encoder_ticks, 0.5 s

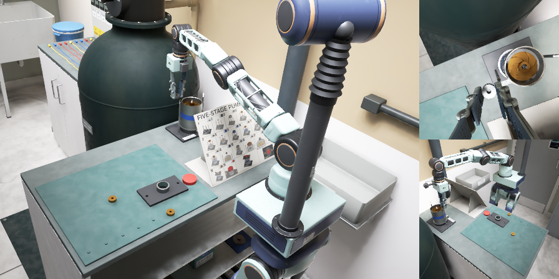R joints 1 67 -26 25 25 86 -5, 741 -76 233, 7 -1 -100, -11 -99 0, 26. Torso joints 447. Base. Camera -460 819 974, 61 -57 -55, -64 -76 8
2055,2815,1748,2332,2330,3023,1992,26,447,0,0,2048

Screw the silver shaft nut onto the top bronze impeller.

2053,2811,1747,2339,2329,3020,1991,15,447,3,-70,2048
